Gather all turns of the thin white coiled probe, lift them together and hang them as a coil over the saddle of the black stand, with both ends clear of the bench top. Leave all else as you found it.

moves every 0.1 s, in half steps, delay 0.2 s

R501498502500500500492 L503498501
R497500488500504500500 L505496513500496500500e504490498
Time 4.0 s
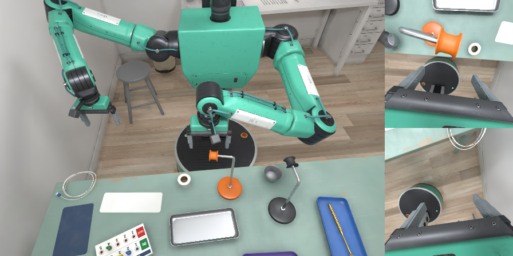C549 R405667402500600501400500504110e367591484 L507661367501600500400501504110e591645373

R493504468500512500485 L508492531500490500500e514476497
R488508449500518500500e481542449 L513490538501486502500e520470496
R483510438498520501500e490524439 L517490536501486502500e523472497
R481510432498522501485e511468433 L518488534501486502500e523472499
R481510421498526501500e527440418 L528482532501486502500e530464499
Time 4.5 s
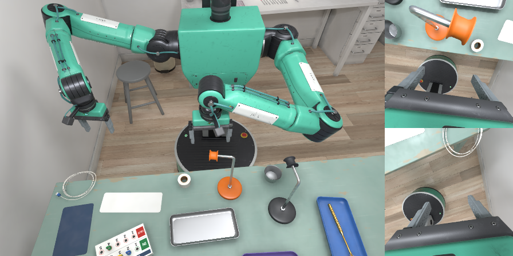C549 R403669393500600501401500514087e365596477 L509660373500600500400500496110e594641373

R479512407498530501486e532448403 L538476530500486500500e539454501
R477520401498532501500 L544474523500486500500e547448505
R476526404498532501492 L545474516502486499500e551446507
R478536414496528502500 L547474513502486499500e552446511
R481548426496524500497 L547472513500486500500e555450514
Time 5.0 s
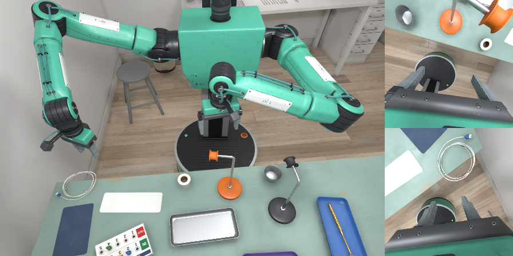C549 R397674369500600502408499540050e372586455 L518655381500600499402500482110e604630374

R484556440497522499500 L547470515500486500500e555444519
R489562451498520501500 L547470513500488500500e552442522
R492556464496514502500 L541476511500488500500e550450523
R495544478496508502500 L536480509503490501500e540456523
R497524488498504501500 L523486508502494499500e526470515
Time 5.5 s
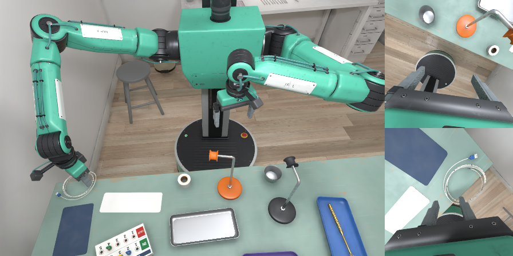C549 R393689351500600501419500559047e379588433 L530648384500600499405500470110e619614379

L510492504500498500500
hold
hold
hold
hold
hold
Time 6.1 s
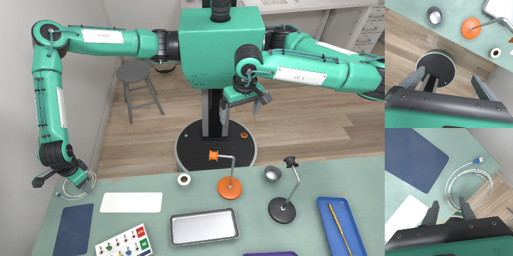C549 R392694349500600500421500561047e381591428 L533646385500600500406500466110e625607382

R503496503 L503498503
R504494505
hold
R501496502
hold
R501500502
R502504499
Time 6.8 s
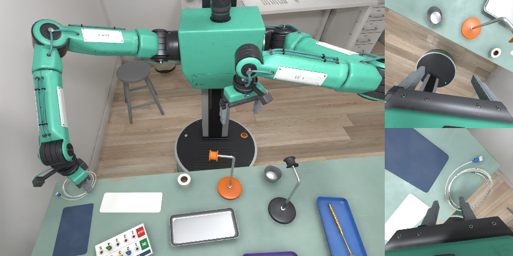C549 R392694349500600500421500561047e380591429 L534645385500600500406500466110e625607382

R502506499
R499508498
R500508500
R500508500
R500508500
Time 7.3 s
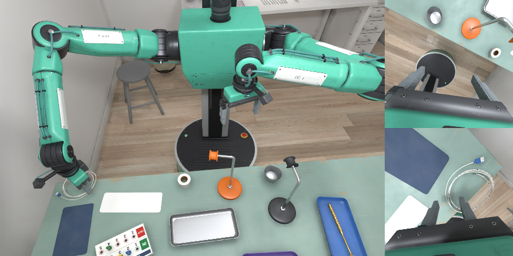C549 R392696349500600500421500561047e381592428 L534645385500600500406500466110e625607382

R502508499
R503508501
R501508502
R501508502
R501508502
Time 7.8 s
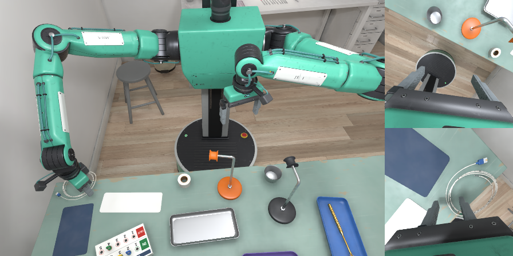C549 R392699348500600500421500561047e381593426 L534645385500600500406500466110e625607382

R501508502
R503508501
R503508501
R501506502
R501498502
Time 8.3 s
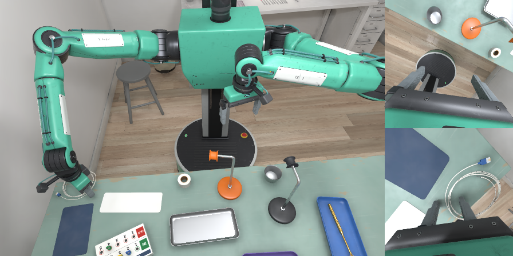C549 R392702348500600500421500561047e381594425 L534645385500600500406500466110e625607382

hold
hold
hold
hold
hold
R503498501498500501460
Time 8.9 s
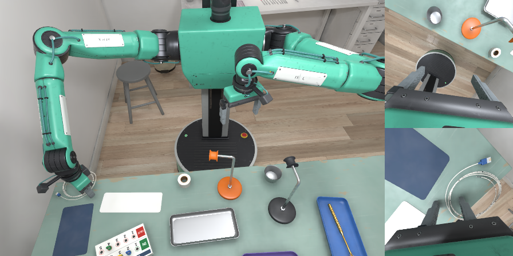C549 R392702348500600500421500561047e381594425 L534645385500600500406500466110e625607382

R501498502498500501460
R503500501500500500465
hold
hold
hold
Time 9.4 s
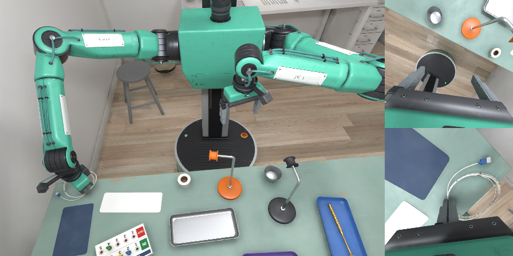C549 R392702348500600500421500561001e381594425 L534645385500600500406500466110e625607382

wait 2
R502486504
R502472504
R500458504
R500452504
R502458504
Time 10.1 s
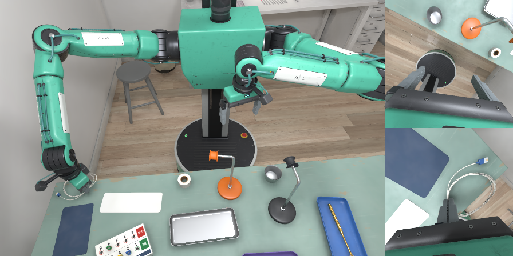C549 R392698348500600500421500561001e381593426 L534645385500600500406500466110e625607382

R501470502
R501484502
hold
hold
hold
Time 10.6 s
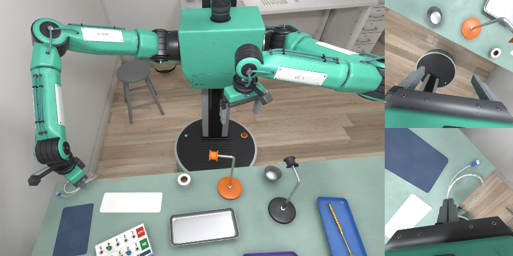C549 R391691349500600500421500561001e380590430 L534645385500600500406500466110e625607382

hold
hold
R496482506
R489464511
R484446515
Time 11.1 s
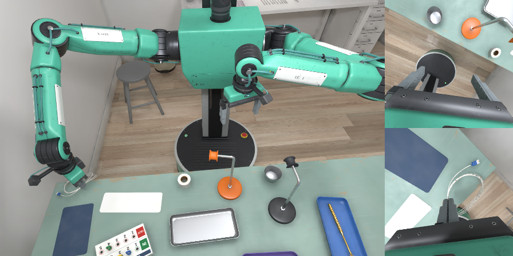C549 R391690349500600500421500561001e380590430 L534645385500600500406500466110e625607382

R482434518
R482422520500502500500
R483412518
R491406515500498500500
R502404514500494500500
